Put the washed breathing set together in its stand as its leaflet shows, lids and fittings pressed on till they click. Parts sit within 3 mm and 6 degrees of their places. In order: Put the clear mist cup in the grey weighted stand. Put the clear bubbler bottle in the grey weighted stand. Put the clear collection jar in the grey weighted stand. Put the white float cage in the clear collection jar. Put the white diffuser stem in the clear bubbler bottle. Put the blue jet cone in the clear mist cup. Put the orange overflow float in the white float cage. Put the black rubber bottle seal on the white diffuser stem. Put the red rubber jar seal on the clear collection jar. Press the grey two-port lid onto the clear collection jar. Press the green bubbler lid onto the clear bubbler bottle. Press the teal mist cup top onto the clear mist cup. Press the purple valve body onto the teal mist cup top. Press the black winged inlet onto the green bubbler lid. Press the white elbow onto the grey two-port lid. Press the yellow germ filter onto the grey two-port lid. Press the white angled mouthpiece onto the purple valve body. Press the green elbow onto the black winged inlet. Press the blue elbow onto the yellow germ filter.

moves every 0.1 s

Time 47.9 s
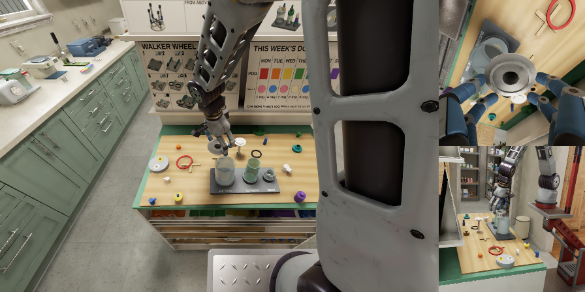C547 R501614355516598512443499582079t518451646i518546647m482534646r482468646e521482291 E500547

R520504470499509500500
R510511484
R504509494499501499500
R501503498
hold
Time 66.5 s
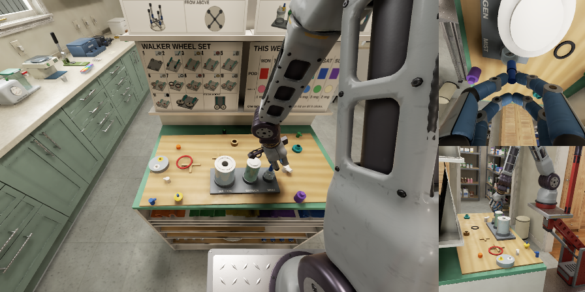C547 R556631346540591514473497596008t519489646i518513646m482506644r482494644e537486302 E500547

hold
hold
R500501500
hold
R500500500
R500501500
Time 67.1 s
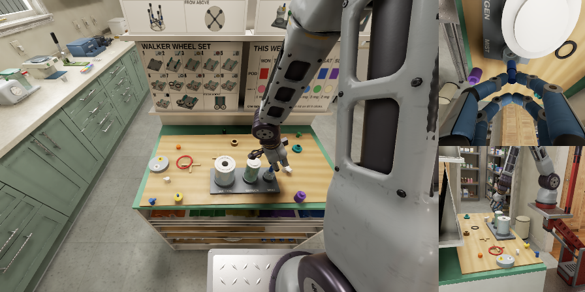C547 R556631346540591514474497597008t519489646i518513646m482506644r482494644e537486303 E500547

R501506501499500500500
R501512502
R501518502
R501521501
R500517500
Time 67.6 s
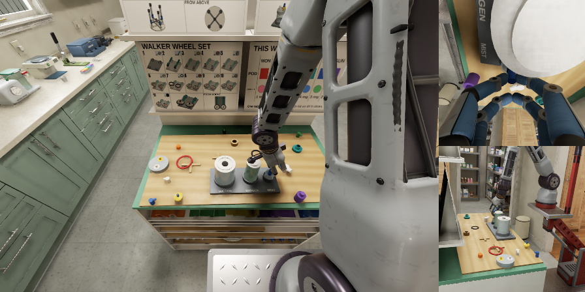C547 R557639346540591513474498597008t519489646i518513646m482506644r482494644e536491309 E500547

R500511499
R500507499
R500506500
R500504500
hold
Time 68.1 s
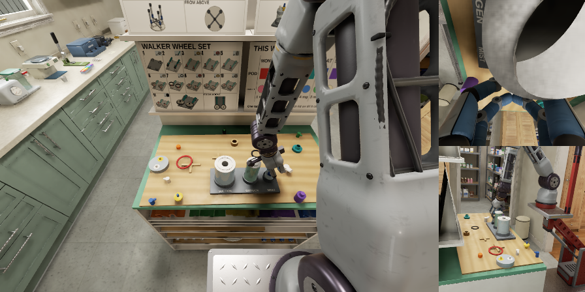C547 R557643346540591513474498597008t519489646i518513646m482506644r482494644e536494313 E500547

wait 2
Rt500504499i500493498m500497499r500503499
Rt500499500i500499500m500499500r500501500
Ri500501500m500501500r500499500
hold
Rt500500499i500501500m500501500r500499500
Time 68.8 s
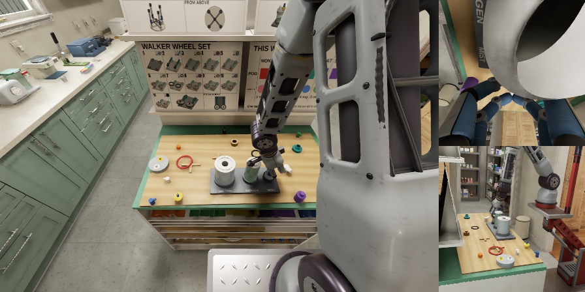C547 R557643346540591513474498597012t519487647i518514647m482508644r482493644e536494313 E500547

Rt500499500i500501500m500501500r500499500
Rt500495500i500505500m500505500r500495500
Rt500493500i500507500m500509501r500490501
Ri500505500m500510502r500490502
Ri500502500m500508502r500492502
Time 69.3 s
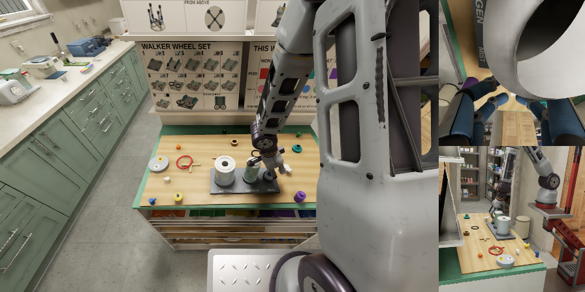C547 R557643346540591513474498597024t519480646i518520647m482515645r482485645e536494313 E500547

Rr500495501
hold
hold
Rm500501500
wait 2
R499492501t500496500i500504500m500504500r500496500
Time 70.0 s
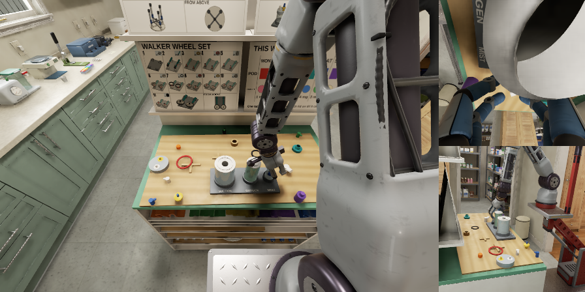C547 R557642346540591513474498597025t519479646i518520647m482520646r482480646e536494313 E500547

R498482501t500494500i500506500m500506500r500494500
R494470503i500505500
R488461506499501500500
R477457511499502501500
R467460516499503502500
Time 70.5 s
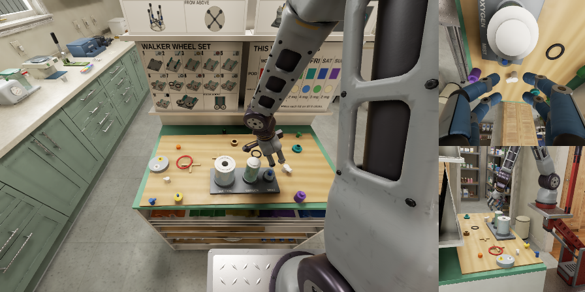C547 R549624349539591512476498597036t519474646i518526647m482526646r482474646e535484299 E500547

R457469520499503503500
R452478521499504503500
R449486523499504503500
R447492524499504503500
R446498524499504503500
